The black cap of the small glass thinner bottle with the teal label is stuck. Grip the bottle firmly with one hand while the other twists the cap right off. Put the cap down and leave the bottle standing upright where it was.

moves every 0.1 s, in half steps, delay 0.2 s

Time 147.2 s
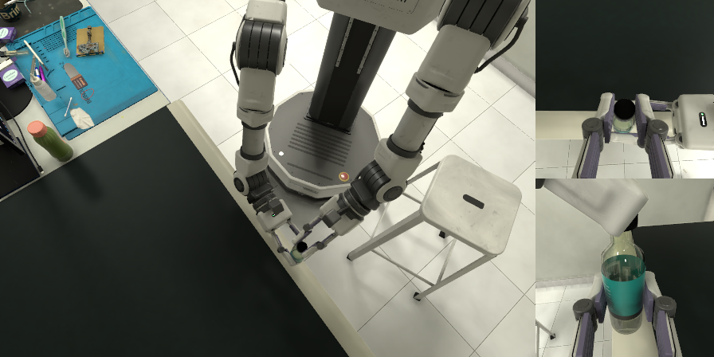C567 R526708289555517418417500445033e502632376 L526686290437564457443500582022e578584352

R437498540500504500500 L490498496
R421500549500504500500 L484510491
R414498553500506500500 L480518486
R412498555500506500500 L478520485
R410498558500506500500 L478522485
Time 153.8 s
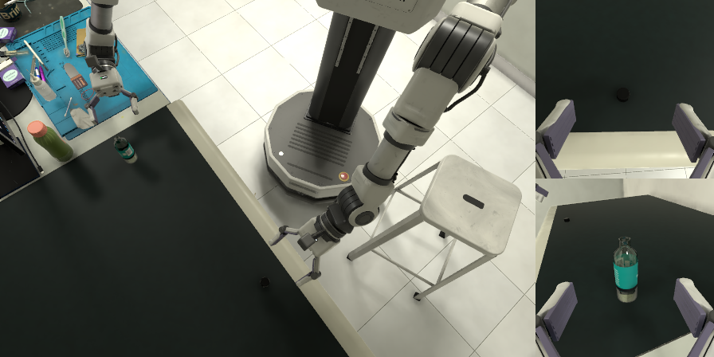C567 R405702378531517406405500468096e426625441 L517701282436564458445500583096e577603347

hold
hold
hold
hold
hold
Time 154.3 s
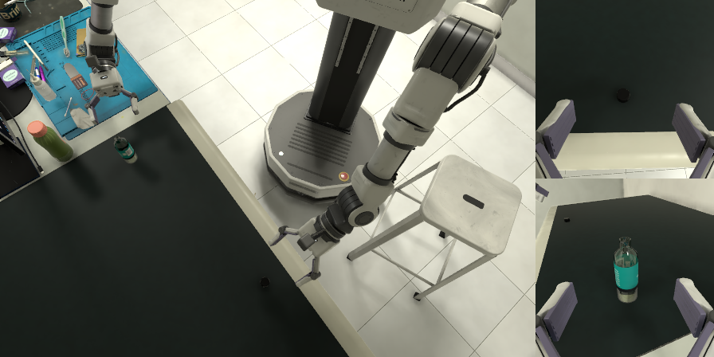C567 R405702378531517406405500468096e426625441 L517701282436564458445500583096e577603347

hold
hold
hold
hold
hold
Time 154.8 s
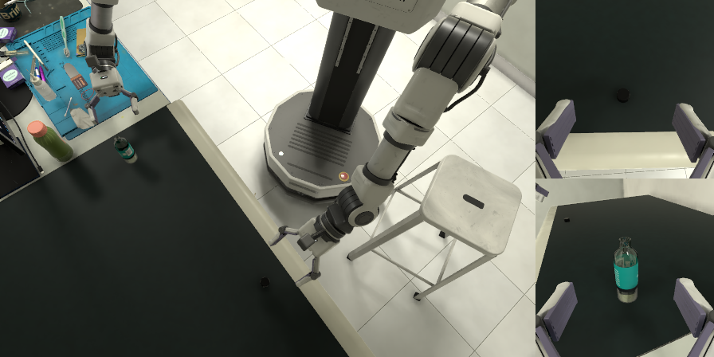C567 R405702378531517406405500468096e426625441 L517701282436564458445500583096e577603347

done
